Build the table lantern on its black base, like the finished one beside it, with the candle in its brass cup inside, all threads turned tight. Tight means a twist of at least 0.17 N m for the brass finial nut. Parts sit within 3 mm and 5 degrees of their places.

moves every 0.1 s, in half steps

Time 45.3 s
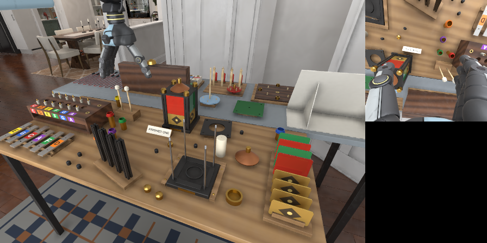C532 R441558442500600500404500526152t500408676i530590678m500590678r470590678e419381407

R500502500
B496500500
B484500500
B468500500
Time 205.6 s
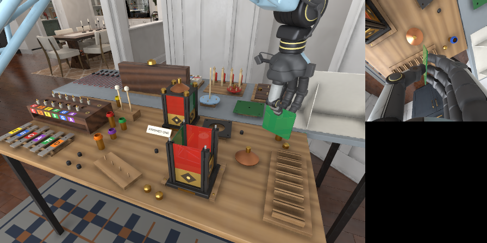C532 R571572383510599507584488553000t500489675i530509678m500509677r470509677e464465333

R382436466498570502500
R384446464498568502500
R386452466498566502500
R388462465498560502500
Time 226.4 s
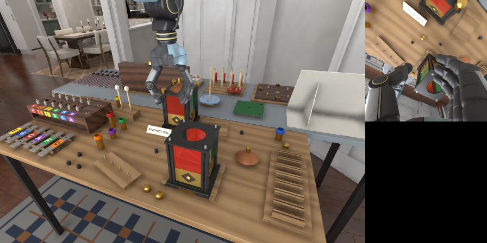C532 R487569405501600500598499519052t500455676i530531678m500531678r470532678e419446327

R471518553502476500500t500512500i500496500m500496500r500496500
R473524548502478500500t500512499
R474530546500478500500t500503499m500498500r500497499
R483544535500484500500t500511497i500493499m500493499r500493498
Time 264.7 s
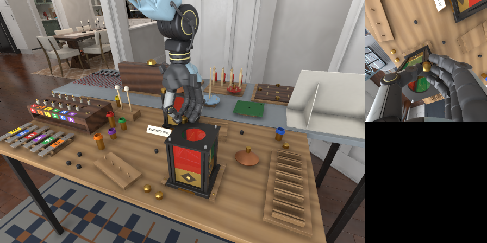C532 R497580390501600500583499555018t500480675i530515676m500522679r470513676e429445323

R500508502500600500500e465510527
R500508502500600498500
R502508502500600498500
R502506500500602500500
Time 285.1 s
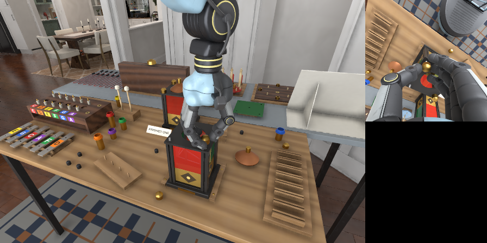C532 R512576355499600499401499489019t500478676i530513677m500521679r470513677e435438305

R500508500
hold
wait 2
R500502498
R502504498
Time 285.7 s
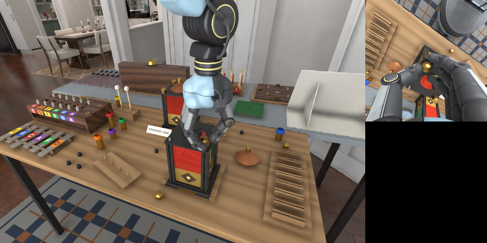C532 R512577355499600500401499489019t500478676i530513677m500521679r470513677e435438305

R502508498
R502510500
R500510500
R500508500
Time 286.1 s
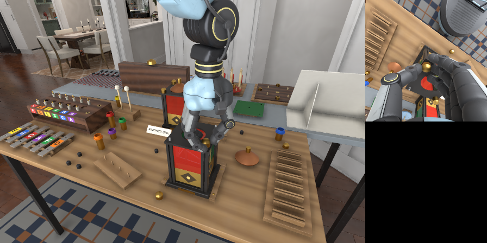C532 R513579354499600500401499489019t500478676i530513677m500521679r470513677e436439306

R498508498
R500510498
R500510500
hold
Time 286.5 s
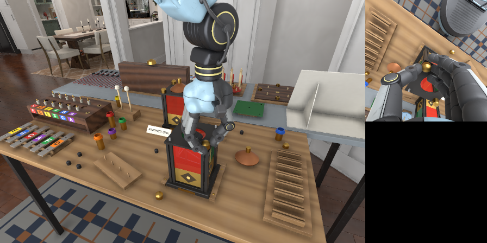C532 R513580354499600500401499489019t500479676i530513677m500521679r470513677e437439306

hold
hold
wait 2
R500502500500536500500
R500502498500574500500
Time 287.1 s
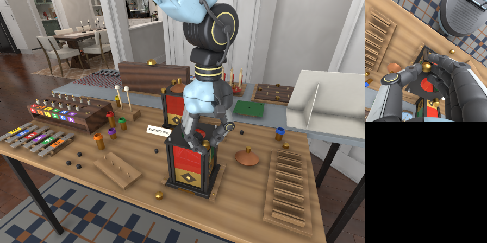C532 R513580354499600500400499496019t500479676i530513677m500521679r470513677e436439307

R500504498500596500500
R500504498500598500500e479504521
R500502498500598500500
R498502500500600500500
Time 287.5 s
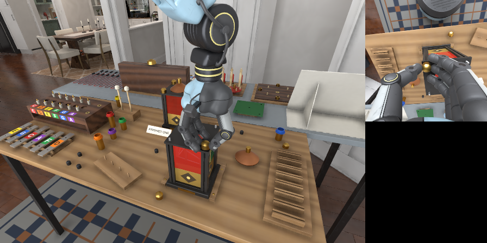C532 R513580354500600500414500552019t500479676i530513677m500521679r470513677e433440311

R500504498500602500500t500506498
R498504500500602502500e475508526
R498504500500602502500
R498504500500602500500
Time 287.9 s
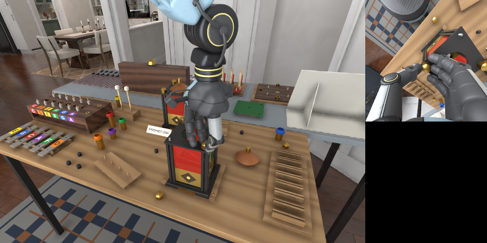C532 R512580354499600501477499597019t500478676i530513677m500521679r470513677e428442316

R498504498500602500500
R498504500500602500500t500508498m500487496e469512535
R498504500500602500500i500499500r500499500
R498504500500604500500m500488496
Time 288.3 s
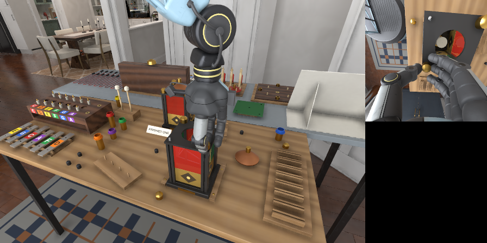C532 R512580354500600501546499589019t500479676i530513677m500521679r470513677e423444322

R498504500500604500500t500507498e466522545
R498504502500606500500t500506498i500501500m500489496r500501500
R498504502500606500500t500505498
R500504500500606500500t500504498i500502500m500490497r500502500e461536556
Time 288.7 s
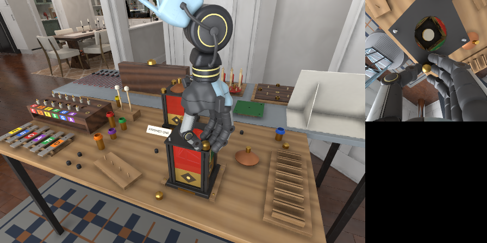C532 R512580354501600500590499544019t500479676i530513677m500522679r470513677e416449332

R500504502500606500500
R500504502500606500500t500506498i500499500m500488496r500499500
R500504502500606500500t500510496i500498499m500486495r500498499e464550560
R500504502500606500500t500513496i500496499m500485495r500496499
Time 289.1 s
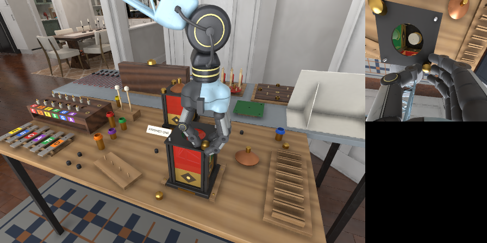C532 R512580354501600500593499464019t500478676i530513677m500521679r470513677e409458344

R500504502500604500500e469558563
R502502500500602500500t500511496
R502504502500602500500t500510496i500499500m500486495r500499500
R502504500500602500500t500508497i500501500m500487495r500501500e481562551
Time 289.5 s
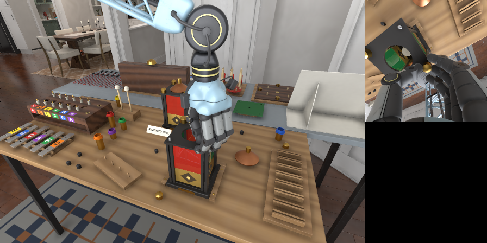C532 R512580355501600499547499412019t500480676i530510676m500522679r470510676e403469355

R502504500500602502500t500506498i500502501m500488496r500502501
R502504500500600502500e487564548
R502502500500600500500t500507498m500487496
R502504500500590500500
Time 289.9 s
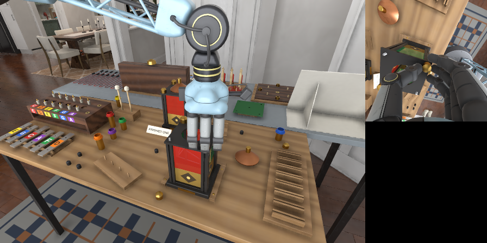C532 R512580355500600499487499401019t500479676i530512677m500522679r470512677e400482365

R502504500500556500500t500507498i500501500m500488496r500501500
R502504500500522500500t500506498
hold
Rt500505498i500501500r500501500
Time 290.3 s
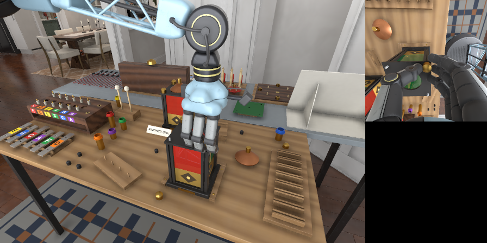C532 R512580355501600499454499411019t500479676i530513677m500522679r470513677e400486368

R500502498
Rt500503499m500494498
R500500498498500502500t500501500i500499500m500501500r500499500
R500500498498476502500t500500499i500501500r500501500e503488493
R500502498500440502500t500499500m500501500
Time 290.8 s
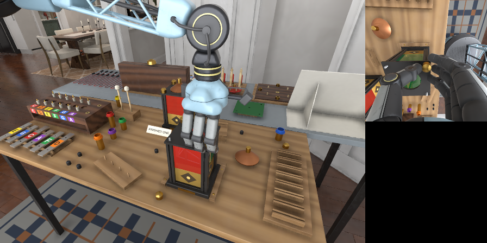C532 R512580354500600498459498409022t500478676i530513677m500523679r470513677e400485368

R498502498500412500500i500502500m500501500r500502500e505448463
R498502498500402500500t500499500i500502500m500502500r500502500
R498502500500398500500t500496499i500506500m500505499r500506500e510440454
R500500500500398500500t500494499i500509501m500503499r500509501
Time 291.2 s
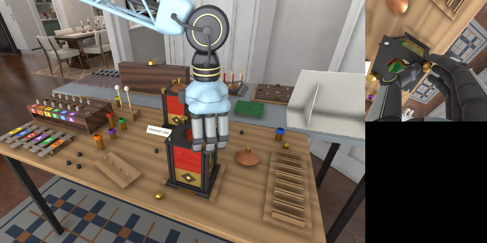C532 R512580354500600498522498403026t500476676i530516677m500525679r470516677e402474360

R500502500500398500500t500497500i500508501m500500499r500508501
R500502500500398500500i500505501r500505501e518440443
R500502498500396500500
R500502500500396500500
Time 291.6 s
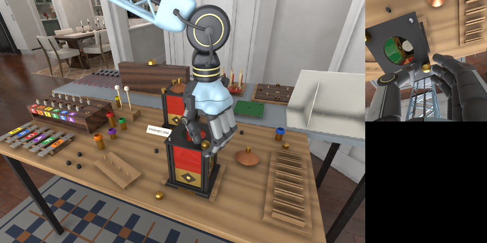C532 R512580354501600498581498441030t500472676i530524678m500526678r470524678e407463349

R498500500500394500500i500501500r500501500e527444438
R500500500500394500500
R500502500500394500500
R500502500502396500500e534458439
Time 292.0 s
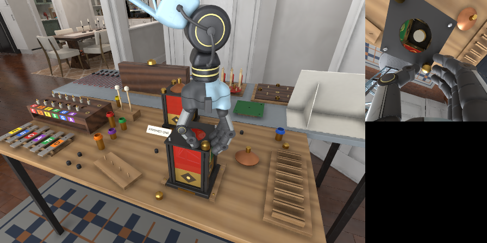C532 R512580354502600499600498501030t500473676i530525678m500526678r470525678e413452337

R500500500502394500500
R500500500500394500500
R500502500500394500500
R502502500500396500500e532476453
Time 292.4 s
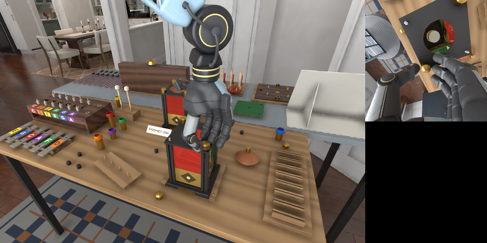C532 R512580354501600501567499574030t500473676i530525678m500526678r470525678e421445325

R500502500500396500500
R500502500500398500500
R500502498500398500500
R500500498500400500500e522488467
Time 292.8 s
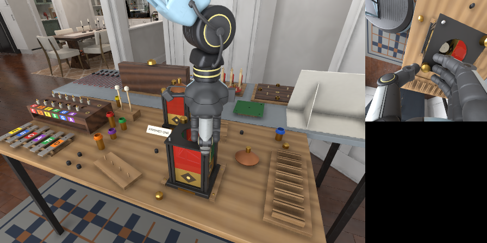C532 R512580354500600501502499600030t500473676i530525678m500526678r470525678e427442317

R500502500500398500500
R500502502500398500500
R502502500500398500500
R500502500500400500500
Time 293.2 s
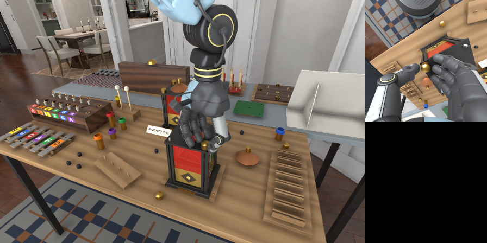C532 R512580354499600501443499582030t500473676i530525678m500526678r470525678e432440312

R500502500500402500500e515494480
R500502500500402500500
R500502500500402500500
R498502500500404500500
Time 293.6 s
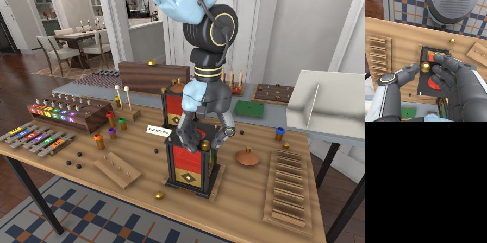C532 R512580354499600500402499519030t500473676i530525678m500526678r470525678e435439308

R500502500500430500500
R500502500500466500500
hold
hold
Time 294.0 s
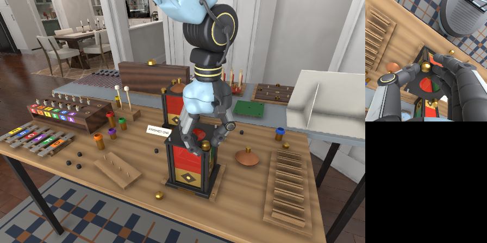C532 R512580354499600499401499488030t500473676i530525678m500526678r470525678e437439306

Rt500501500m500499500
Rt500505500i500496500m500496500r500496500
Rt500505500i500495500m500495500r500495500
Rt500505500m500495500
Rt500502499i500499500m500499500r500499500
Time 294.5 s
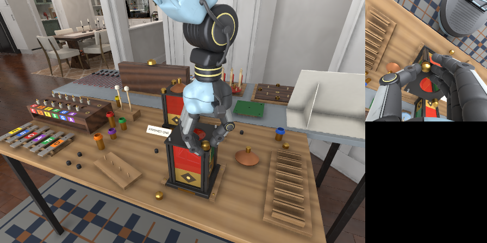C532 R512580354499600499401499488023t500476676i530521678m500522678r470521678e437439306

Rt500512495i500495498m500494498r500495498
Rt500522490i500490496m500489495r500490496
R498502498500510500500t500524489i500489496m500487495r500489496
R498500498500524500500t500523490m500485495
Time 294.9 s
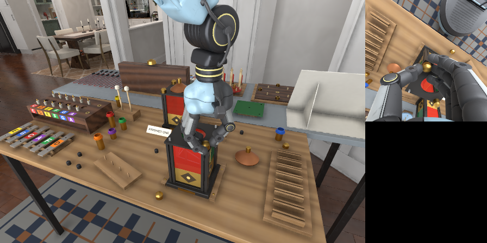C532 R513581354499600500401499490019t500480674i530512675m500522678r470512675e437439306

R495500497500550500500t500521491
R495500497500576500500t500519492i500499500r500499500e480502513
R494500499500594502500t500517493i500501501m500485495r500501501
R494500499500600502500t500515494i500502501r500502501
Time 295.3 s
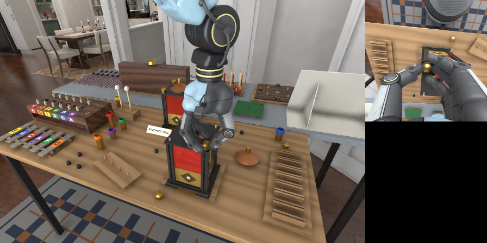C532 R513581354499600500406499535018t500481675i530509674m500523678r470509674e435440309

R494500499500602500500t500514495i500502501m500487496r500502501
R494500501500602500500t500513495i500502501r500502501e473502520
R494500501500602500500t500512496i500502501m500488496r500502501
R496502503500600500500t500511496i500502501m500489497r500502501
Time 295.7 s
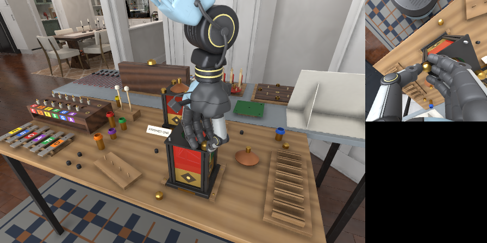C532 R513580354500600501451499587019t500480675i530512675m500522678r470512675e431441313

R496500503500600500500t500510497i500502501r500502501
R496502503500600500500t500509497i500502501m500490497r500502501e470510531
R496502503500602500500
R497502505500604500500t500508497i500502500m500491497r500502500
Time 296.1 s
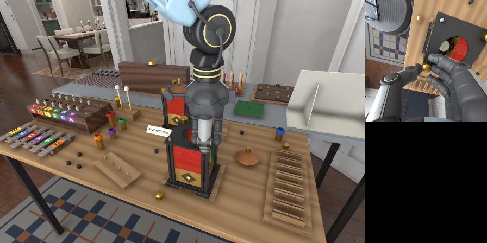C532 R512580354501600501526499597019t500479676i530514676m500522678r470514676e425443319

R499502504500606500500t500507497i500502500r500502500e467516539
R499502504500606500500
R499502504500606500500t500508497e462524548
R500502502502606500500t500511496i500499500m500490497r500499500
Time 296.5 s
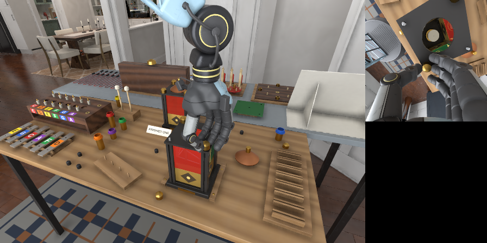C532 R512580354501600500578499563020t500479675i530515676m500522678r470515676e419446327

R501502504500608500500t500512495i500498499m500489496r500498499e458534557
R502502502500610500500
R503502504500610500500t500513495i500498499m500488496r500498499e457546565
R502502502500608498500i500498500r500498500
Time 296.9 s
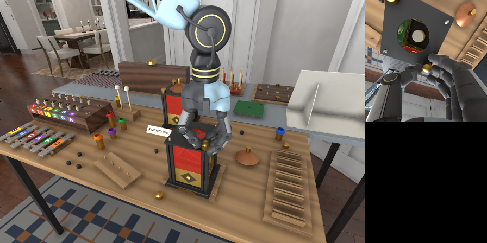C532 R512580354501600500599499484019t500480675i530513675m500522678r470513675e412454339

R504502501500606498500t500514495m500487496
R504502501500606500500t500513495e468554561
R504502499500606500500t500512496
R504502499500606500500t500511496i500501500m500488496r500501500
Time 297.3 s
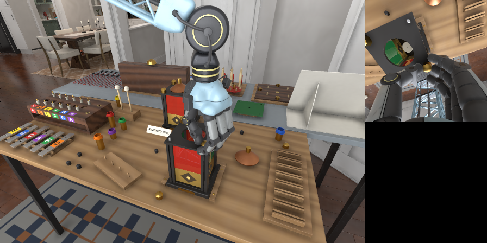C532 R512580354501600499570499429019t500480675i530512676m500522678r470512676e405465351

R504502499500604498500t500510496e478560556
R504502497500602500500t500509497m500489496
R504502497500602500500i500501501m500490497r500501501e483564551
R504502497500602500500m500489497
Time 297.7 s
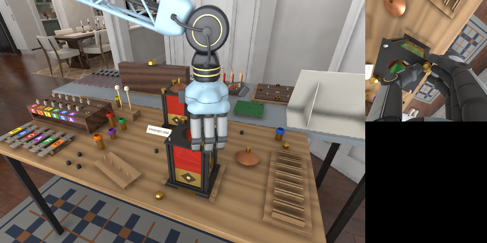C532 R512580354500600499498499400019t500479676i530514676m500522678r470514676e402476361

R502502498498602500500
R501502496498580500500e495548533
R501504496500544500500t500509497i500501500m500490497r500501500
Rt500508498m500491497
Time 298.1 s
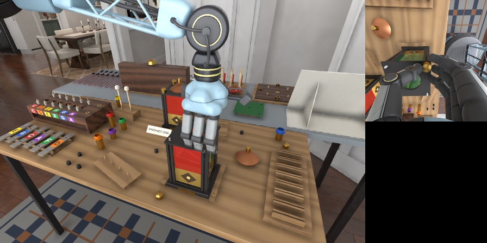C532 R512580355500600499455499411019t500479676i530514677m500522679r470514677e400486368

Rt500507498
Ri500501500r500501500
Rt500505498m500494498
R501502496t500502499m500498499
R502500498500494500500t500499500m500501500
R500500498500462500500
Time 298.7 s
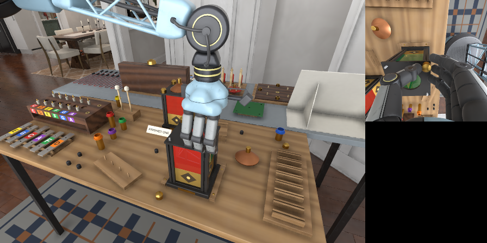C532 R512580354500600499456499410022t500477676i530515677m500523679r470515677e400486368

R500500498500426500500i500501500m500501500r500501500e504456471
R500502498500406500500t500499500i500502500m500501500r500502500
R500502498498400500500t500497500i500504500m500503500r500504500
R500502498500398500500t500496500i500507501m500503500r500507501
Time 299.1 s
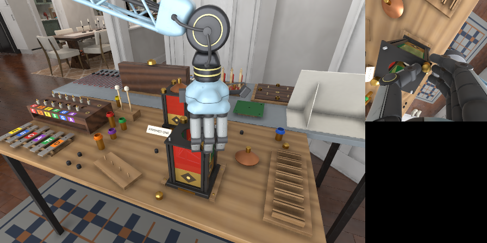C532 R512580354500600498512498401025t500475676i530517677m500524679r470517677e402476361

R500500500500398500500t500496500i500507501m500501500r500507501e513440448
R500502500500398498500t500498500
R500502502500398498500r500503501
R500500500500396500500i500502501e524440440
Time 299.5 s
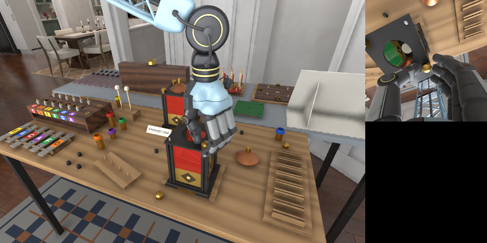C532 R512580354501600498567498426030t500472676i530523677m500526679r470523677e406464350

R500500498500396500500
R500502500500394500500m500500499e528448439
R500502500500394500500
R502502500500394500500
